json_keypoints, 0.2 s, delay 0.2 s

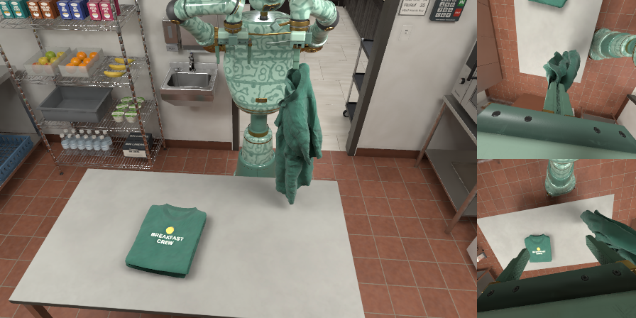R 393 -132 712, -1 0 -100, 0 100 0, 110. L 526 94 756, 17 1 -99, -97 18 -17, 3. Base. Camera 1648 -96 1297, -75 -1 -66, -1 100 0
{"right": {"points": [393.1, -132.1, 832.3, 392.5, -197.3, 712.4, 392.5, -67.3, 712.2]}, "left": {"points": [505.8, 93.4, 873.9, 515.0, 96.3, 753.7, 537.3, 92.2, 757.5]}, "base": [0.0, 0.0, 0.000]}

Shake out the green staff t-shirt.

{"right": {"points": [389.7, -134.6, 833.1, 389.3, -199.6, 713.1, 389.3, -69.6, 713.1]}, "left": {"points": [502.2, 90.7, 875.5, 513.2, 93.7, 755.7, 532.6, 90.1, 759.0]}, "base": [-0.2, -0.1, 0.000]}
